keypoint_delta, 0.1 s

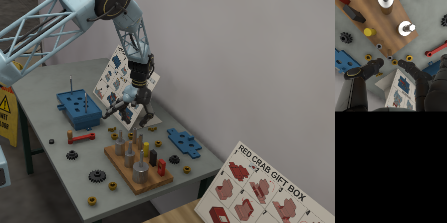R -57 831 1268, -4 100 1, -99 -4 16, 37, tips 0 -32 176, 30 125 157, 0 28 178, -30 125 157. Base. Camera 973, 5 52 85, 100 -10 0

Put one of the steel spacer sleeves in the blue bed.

R501517500491500501511501498t500505499i500498502m500492498r500498502 B500500500
